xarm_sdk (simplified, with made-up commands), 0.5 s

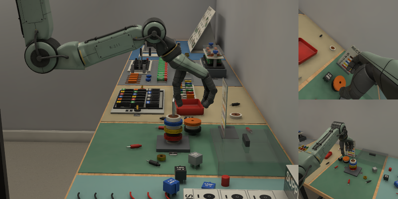R 572 -19 112, 1 0 -100, 100 -1 1, 60, tips 20 17 149, 27 95 150, 5 96 150, -16 94 145. Camera 320 -1326 515, 8 95 -29, 100 -9 0
arm.set_servo_cartesian([571.9, -19.0, 112.1, 179.6, 0.2, 89.7])
arm.set_gripper_position(442)
arm.move_thumb(20.0, 16.7, 148.8)
arm.move_index(27.4, 95.4, 149.7)
arm.move_middle(5.0, 96.0, 150.1)
arm.move_ring(-16.2, 94.0, 145.0)

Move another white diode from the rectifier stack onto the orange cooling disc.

arm.set_servo_cartesian([530.9, -64.5, 198.7, 179.9, 0.1, 97.8])
arm.set_gripper_position(396)
arm.move_thumb(19.4, 20.6, 148.7)
arm.move_index(27.4, 91.7, 150.1)
arm.move_middle(5.0, 94.2, 149.8)
arm.move_ring(-16.2, 93.0, 145.0)
